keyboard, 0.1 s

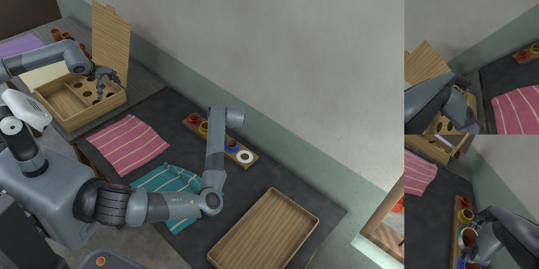R 76 1049 986, 0 100 0, -28 0 96, 45, tips 16 16 123, 26 78 124, 6 77 125, -15 72 121. L -397 908 1118, 0 100 0, -45 0 -89, 96, tips 17 13 122, 29 -106 123, 6 -107 125, -18 -107 121. Base. Camera 1945, 0 73 68, 100 0 0

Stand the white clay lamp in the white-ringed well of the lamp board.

R> d21 r1 s12 e3 x15
